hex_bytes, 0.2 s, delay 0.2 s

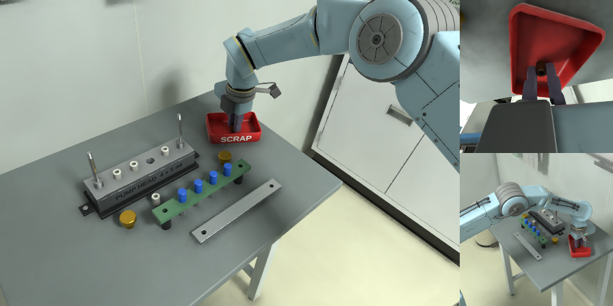R 58 499 617, 0 100 0, -57 0 82, 14. Camera 527, 6 69 72, 100 -8 0

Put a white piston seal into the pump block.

800800800800800800A86
